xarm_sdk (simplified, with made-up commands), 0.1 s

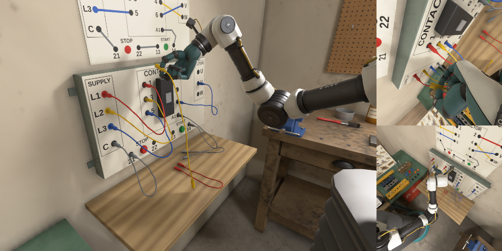R 601 -305 453, 63 77 -12, 29 -37 -89, 0, tips 17 37 106, 19 59 107, 6 45 62, -10 43 56, -22 42 51. Base. Camera 353 302 549, 23 -88 -41, -97 -24 -2
arm.set_servo_cartesian([600.7, -305.3, 453.0, -97.5, -26.8, -35.7])
arm.set_gripper_position(2)
arm.move_thumb(17.4, 37.0, 105.6)
arm.move_index(18.6, 59.4, 107.0)
arm.move_middle(6.4, 44.9, 62.4)
arm.move_ring(-10.1, 43.1, 55.9)
arm.move_little(-21.8, 41.9, 50.7)
base.move(0.0, 0.0, 0.0)

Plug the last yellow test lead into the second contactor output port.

arm.set_servo_cartesian([606.8, -290.2, 440.0, -98.7, -26.0, -36.1])
arm.set_gripper_position(0)
arm.move_thumb(18.7, 42.8, 102.5)
arm.move_index(19.8, 53.6, 104.2)
arm.move_middle(6.5, 44.1, 63.0)
arm.move_ring(-10.2, 43.3, 55.7)
arm.move_little(-21.2, 41.0, 51.4)
base.move(0.1, -0.1, 0.0)
